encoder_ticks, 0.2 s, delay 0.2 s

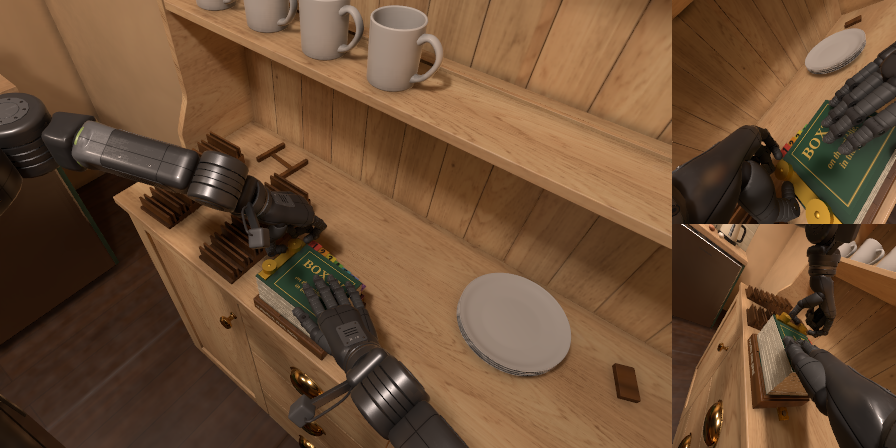R joints 99 69 -116 130 -124 23 -153, 392 -148 64, 18 21 -96, 60 75 27, 30, tips 56 104 74, 27 144 97, 4 154 102, -18 145 97, -40 123 85. L joints 96 26 -95 101 64 -62 53, 497 -7 110, 0 1 -100, -86 51 1, 19, tips 17 -23 107, 17 -71 107, 7 -43 74, -10 -40 65, -21 -39 59. Torso joints 307. Base. Camera 120 -296 726, 57 31 -76, 51 -86 3
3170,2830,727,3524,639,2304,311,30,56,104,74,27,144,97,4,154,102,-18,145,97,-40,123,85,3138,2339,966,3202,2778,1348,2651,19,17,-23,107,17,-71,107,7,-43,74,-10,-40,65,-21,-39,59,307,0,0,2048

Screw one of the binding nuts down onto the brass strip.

3181,2807,713,3514,672,2337,300,15,56,104,74,27,142,98,5,129,121,-18,145,97,-40,122,86,3142,2191,966,3149,2705,987,3205,19,17,-23,107,17,-71,107,7,-43,74,-10,-40,66,-21,-39,59,306,0,0,2048
